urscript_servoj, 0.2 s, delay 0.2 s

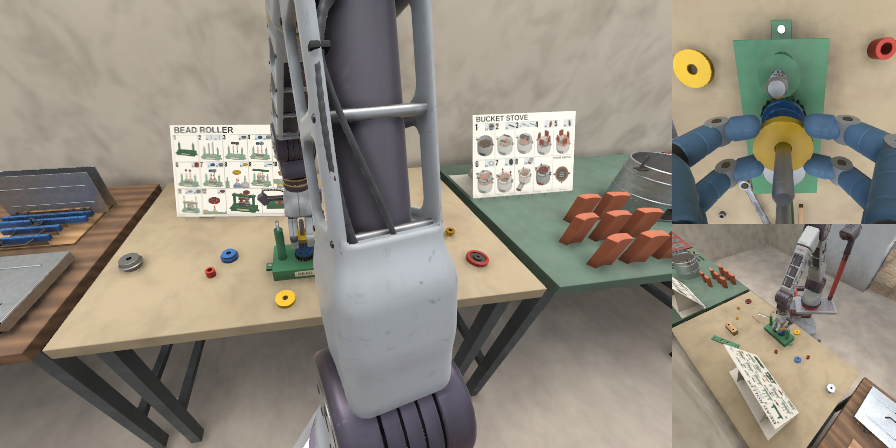R joints 37 18 124 -1 38 10, 647 -263 94, -1 0 -100, 68 -73 0, 31, tips 19 -25 130, 18 23 130, -18 23 130, -18 -24 130. Torso joints 344. Head -56 37. Camera 283 118 530, 45 -66 -60, -82 -57 0
servoj([0.6491, 0.3131, 2.1597, -0.0094, 0.6712, 0.1820])
rq_move(191)
set_thumb([0.019, -0.025, 0.130])
set_index([0.018, 0.023, 0.130])
set_middle([-0.018, 0.023, 0.130])
set_ring([-0.018, -0.024, 0.130])
set_torso([0.344])
set_head([-0.9687, 0.6456])

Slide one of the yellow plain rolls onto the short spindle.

servoj([0.6502, 0.3691, 2.1826, -0.0107, 0.5905, 0.1827])
rq_move(221)
set_thumb([0.018, -0.019, 0.127])
set_index([0.018, 0.012, 0.125])
set_middle([-0.018, 0.011, 0.125])
set_ring([-0.018, -0.011, 0.124])
set_head([-0.9663, 0.6462])
